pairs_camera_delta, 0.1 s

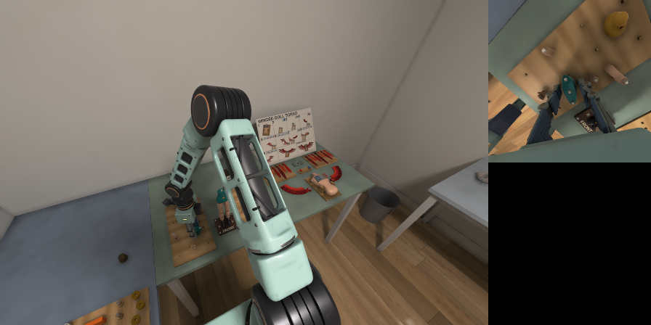R -214 290 783, 1 76 65, -4 -65 76, 42. Base. Camera 766, 0 -77 -64

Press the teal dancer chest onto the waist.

position x=+0 y=+2 z=+1 rotation rx=+0.1 ry=-0.1 rz=+0.0
